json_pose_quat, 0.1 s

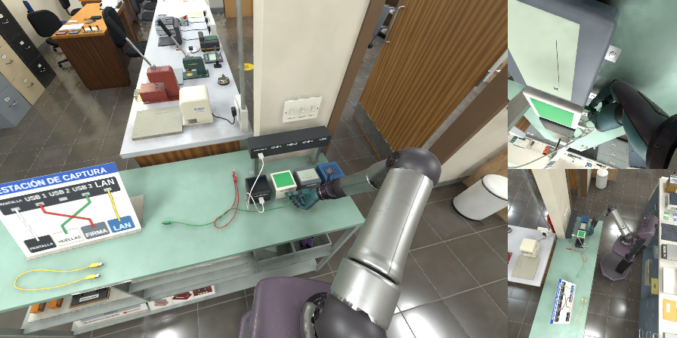R 536 90 895, -2 100 -6, -2 -6 -100, 0, tips 11 41 122, 16 59 126, 7 45 62, -10 43 55, -22 42 51. Base. Camera 16 164 1685, 63 10 -77, 16 -99 0
{"arm": {"position": [0.536, 0.090, 0.895], "rotation": [0.685, -0.728, 0.001, 0.013], "gripper": 0.000, "thumb": [0.011, 0.041, 0.122], "index": [0.016, 0.059, 0.126], "middle": [0.007, 0.045, 0.062], "ring": [-0.010, 0.043, 0.055], "little": [-0.022, 0.042, 0.051]}, "base": [0.000, 0.000, 0.000]}

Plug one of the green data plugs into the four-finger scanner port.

{"arm": {"position": [0.539, 0.091, 0.897], "rotation": [0.687, -0.726, -0.001, 0.006], "thumb": [0.015, 0.058, 0.114], "index": [0.020, 0.036, 0.115], "ring": [-0.010, 0.043, 0.056], "little": [-0.022, 0.042, 0.050]}}
